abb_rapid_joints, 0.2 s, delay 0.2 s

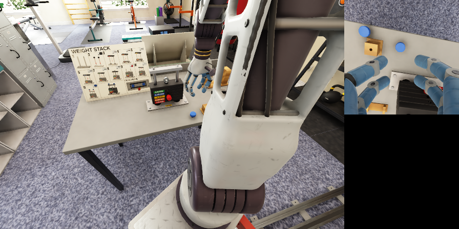R joints 42 7 125 0 49 -119, 594 -266 981, 0 1 -100, 23 97 1, 40, tips 19 -28 147, 18 28 147, -18 28 147, -18 -28 147. Torso joints 356. Base. Head -41 46. Camera 291 138 1329, 53 -45 -72, -65 -76 0
MoveAbsJ [42.3,6.8,124.9,0.3,48.5,-119.5], vmax, fine, tool0;
g_MoveTo 40.2;
Set_thumb [18.5,-28.4,146.5];
Set_index [18.4,27.8,146.6];
Set_middle [-18.4,28.0,146.8];
Set_ring [-18.4,-27.8,146.7];
Set_torso [356.2];
Set_base [0.0,0.0,0.0];
Set_head [-40.5,46.1];

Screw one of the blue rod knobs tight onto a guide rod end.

MoveAbsJ [42.3,15.7,130.3,-0.1,34.5,-153.6], vmax, fine, tool0;
g_MoveTo 40.1;
Set_thumb [18.5,-28.5,145.8];
Set_index [18.4,27.3,146.8];
Set_middle [-18.4,28.7,147.0];
Set_ring [-18.4,-28.1,146.8];
Set_base [0.0,-0.1,0.0];
